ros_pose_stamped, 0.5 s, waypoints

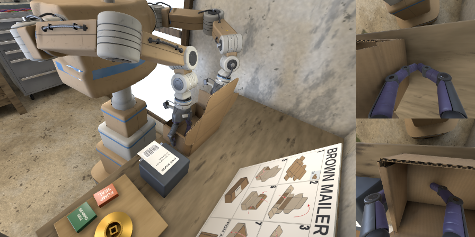R 423 -102 864, 9 -12 -99, 15 98 -11, 62, tips 0 -39 146, 0 40 147. L 460 113 872, -5 -26 -96, 18 95 -26, 0, tips 0 10 146, 0 -2 146. Base. Camera 622 -509 1357, -36 67 -65, 85 52 7
right_pose: {position: {x: 0.4226, y: -0.1020, z: 0.8635}, orientation: {x: 0.074, y: 0.994, z: -0.058, w: 0.050}}
right_gripper: {position: 0.0621}
right_thumb: {thumb_x: 0.0000, thumb_y: -0.0389, thumb_z: 0.1460}
right_index: {index_x: 0.0000, index_y: 0.0397, index_z: 0.1469}
left_pose: {position: {x: 0.4595, y: 0.1131, z: 0.8719}, orientation: {x: -0.095, y: -0.986, z: 0.132, w: 0.015}}
left_gripper: {position: 0.0000}
left_thumb: {thumb_x: 0.0000, thumb_y: 0.0104, thumb_z: 0.1460}
left_index: {index_x: 0.0000, index_y: -0.0023, index_z: 0.1455}
base: {forward: 0.0000, left: 0.0000, turn_left: 0.000}

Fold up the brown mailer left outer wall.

right_pose: {position: {x: 0.4205, y: -0.1008, z: 0.8547}, orientation: {x: 0.072, y: 0.994, z: -0.073, w: 0.046}}
right_gripper: {position: 0.0615}
right_thumb: {thumb_x: 0.0000, thumb_y: -0.0289, thumb_z: 0.1446}
right_index: {index_x: 0.0000, index_y: 0.0484, index_z: 0.1487}
left_pose: {position: {x: 0.4591, y: 0.1099, z: 0.8648}, orientation: {x: -0.096, y: -0.994, z: 0.043, w: 0.007}}
left_thumb: {thumb_x: 0.0000, thumb_y: 0.0077, thumb_z: 0.1441}
left_index: {index_x: 0.0000, index_y: -0.0018, index_z: 0.1446}
base: {forward: 0.0000, left: 0.0002, turn_left: 0.001}
